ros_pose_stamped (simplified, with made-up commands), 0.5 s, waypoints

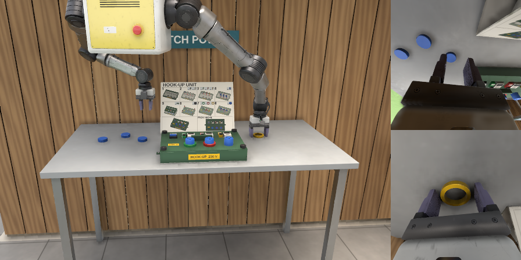R 400 -551 13, 0 0 -100, -30 96 0, 72. L 320 58 158, 0 0 -100, 10 -100 0, 38. Base. Camera -1295 -496 614, 93 16 -33, 17 -98 0
right_pose: {position: {x: 0.4003, y: -0.5512, z: 0.0133}, orientation: {x: 0.149, y: -0.989, z: 0.000, w: 0.002}}
right_gripper: {position: 0.0718}
left_pose: {position: {x: 0.3197, y: 0.0578, z: 0.1582}, orientation: {x: -0.999, y: -0.049, z: 0.001, w: 0.000}}
left_gripper: {position: 0.0375}
base: {forward: 0.0000, left: 0.0000, turn_left: 0.000}

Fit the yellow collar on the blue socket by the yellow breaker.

right_pose: {position: {x: 0.4005, y: -0.5510, z: 0.0134}, orientation: {x: 0.149, y: -0.989, z: -0.001, w: 0.002}}
right_gripper: {position: 0.0463}
base: {forward: -0.0002, left: 0.0000, turn_left: 0.000}
